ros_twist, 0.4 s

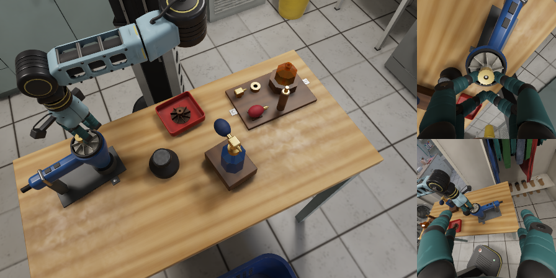R 415 -281 411, 58 56 -60, 44 -83 -34, 112, tips 19 -66 131, 19 66 131, -19 66 131, -19 -66 131. L 497 -8 189, 0 0 -100, -47 -88 0, 17, tips 18 16 130, 19 -17 130, -19 -4 126, -19 5 126. Base. Camera 833 353 824, -46 -6 -89, -7 100 -4

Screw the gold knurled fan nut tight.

right_twist: {linear: {x: 0.000, y: 0.000, z: 0.000}, angular: {x: 0.00, y: 0.00, z: 0.00}}
right_gripper: {position: 0.112}
right_thumb: {thumb_x: 0.000, thumb_y: 0.000, thumb_z: 0.000}
right_index: {index_x: 0.000, index_y: 0.000, index_z: 0.000}
right_middle: {middle_x: 0.000, middle_y: 0.000, middle_z: 0.000}
right_ring: {ring_x: 0.000, ring_y: 0.000, ring_z: 0.000}
left_twist: {linear: {x: 0.005, y: 0.010, z: 0.000}, angular: {x: 0.01, y: 0.00, z: -0.55}}
left_gripper: {position: 0.003}
left_thumb: {thumb_x: 0.000, thumb_y: 0.000, thumb_z: 0.000}
left_index: {index_x: 0.000, index_y: 0.000, index_z: 0.000}
left_middle: {middle_x: 0.000, middle_y: 0.000, middle_z: 0.000}
left_ring: {ring_x: 0.000, ring_y: 0.000, ring_z: 0.000}
cmd_vel: {linear: {x: 0.000, y: 0.000}, angular: {z: 0.000}}
